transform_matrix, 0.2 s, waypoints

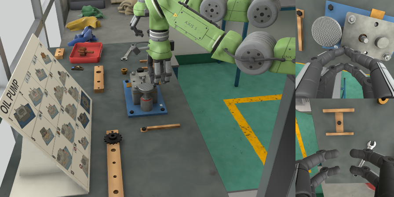R 445 -432 110, 0 0 -100, 100 1 0, 18, tips 18 -17 131, 18 17 130, -18 17 130, -18 -17 130. L 442 -66 93, 0 0 -100, 19 -98 0, 0, tips 19 6 145, 18 -8 146, -18 -6 146, -18 5 146. Base. Camera 584 834 606, -10 -84 -54, -99 12 -2
right matrix: -0.011 1.000 0.001 0.445 1.000 0.011 0.000 -0.432 0.000 0.001 -1.000 0.110; gripper: 0.018; thumb: 0.018 -0.017 0.131; index: 0.018 0.017 0.130; middle: -0.018 0.017 0.130; ring: -0.018 -0.017 0.130
left matrix: 0.982 0.190 0.005 0.442 0.190 -0.982 -0.001 -0.066 0.005 0.001 -1.000 0.093; gripper: 0.000; thumb: 0.019 0.006 0.145; index: 0.018 -0.008 0.146; middle: -0.018 -0.006 0.146; ring: -0.018 0.005 0.146
base: 0.000 0.000 0.000

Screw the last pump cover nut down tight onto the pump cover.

right matrix: -0.010 1.000 -0.001 0.445 1.000 0.010 -0.009 -0.433 -0.009 -0.001 -1.000 0.110; index: 0.018 0.016 0.130; middle: -0.018 0.017 0.131; ring: -0.018 -0.016 0.131
left matrix: 0.968 0.252 0.004 0.444 0.252 -0.968 0.001 -0.068 0.004 0.000 -1.000 0.093; thumb: 0.019 0.010 0.146; index: 0.018 -0.009 0.146; middle: -0.018 -0.009 0.146; ring: -0.018 0.008 0.146
